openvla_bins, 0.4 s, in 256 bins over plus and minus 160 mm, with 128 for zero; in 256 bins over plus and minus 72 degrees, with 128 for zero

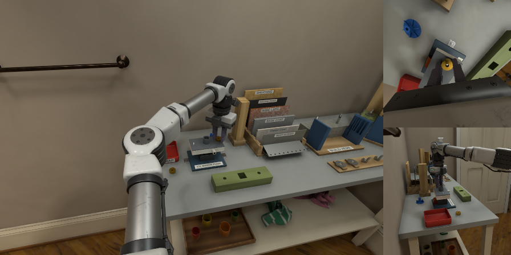R 115 42 744, 1 84 54, 80 31 -51, 26. Camera 1341, 0 -84 -54

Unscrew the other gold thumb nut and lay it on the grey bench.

128 128 127 127 53 80 0
